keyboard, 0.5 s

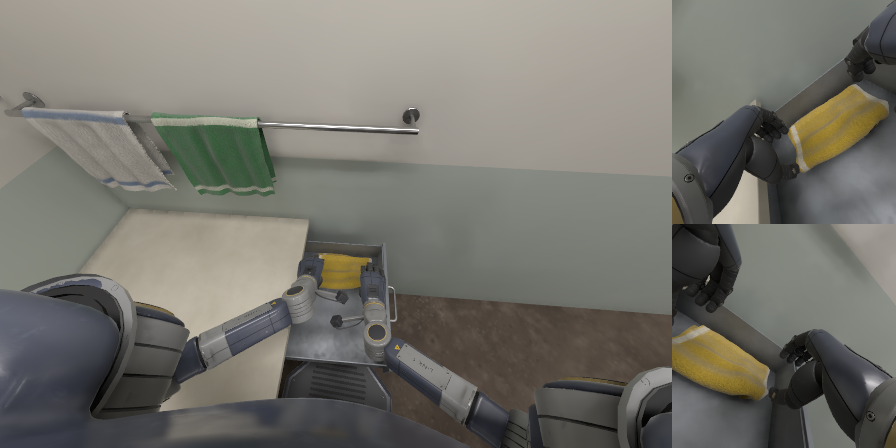R 96 724 286, 3 87 49, 4 -49 87, 50, tips 15 14 124, 21 79 125, 4 79 125, -13 80 121, -27 81 109. L -59 723 300, 2 98 17, -9 17 -98, 50, tips 15 -14 125, 21 -79 125, 4 -79 125, -13 -79 122, -28 -81 110. Base. Head 9 54. Camera 1525, 0 81 58, 100 0 0

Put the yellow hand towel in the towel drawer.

R> a2 f43 w16 k6
